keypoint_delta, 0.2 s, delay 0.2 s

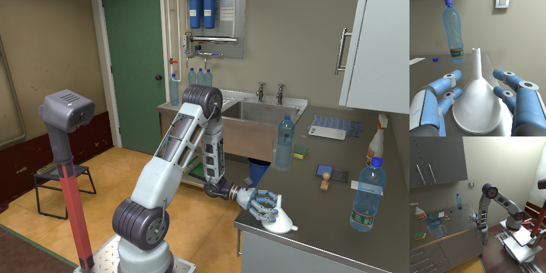R 261 666 871, 89 14 -44, -44 1 -90, 56, tips 18 -36 147, 18 36 147, -18 38 147, -18 -38 147. Base. Camera 1638, 0 39 92, 100 1 0

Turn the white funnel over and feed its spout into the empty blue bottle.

R500500500493500487507500513t500508500i500492500m500501500r500499499 B500500500
